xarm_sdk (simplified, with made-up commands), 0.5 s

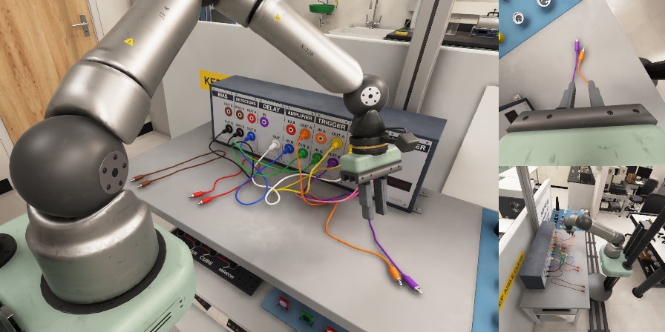R 435 -271 922, -17 -33 -93, -89 46 0, 24. Base. Camera -78 -336 1306, 69 50 -53, 59 -81 1
arm.set_servo_cartesian([435.2, -270.7, 921.8, -179.8, -22.0, -117.3])
arm.set_gripper_position(189)
base.move(0.0, 0.0, 0.0)

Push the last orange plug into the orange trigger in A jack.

arm.set_servo_cartesian([400.2, -337.1, 879.1, -180.0, -22.1, -139.9])
